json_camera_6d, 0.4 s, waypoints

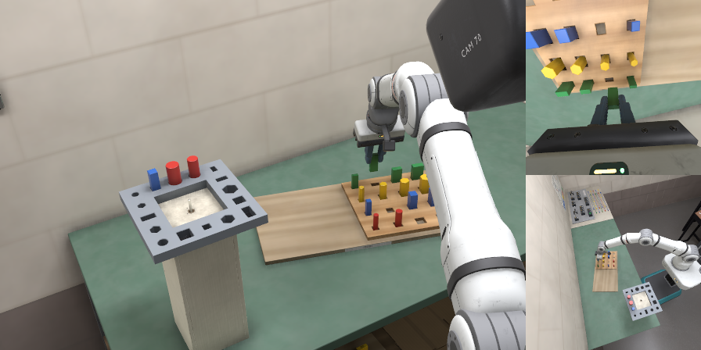R 275 -44 1529, 2 61 79, -99 14 -8, 19. Camera 1738, -7 -82 -56
{"arm": {"position": [0.275, -0.044, 1.529], "rotation": [0.156, 0.780, -0.606, -0.987, 0.138, -0.076], "gripper": 0.019}}

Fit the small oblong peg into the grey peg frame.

{"arm": {"position": [0.189, -0.065, 1.410], "rotation": [0.229, 0.766, -0.601, -0.973, 0.181, -0.141], "gripper": 0.011}}
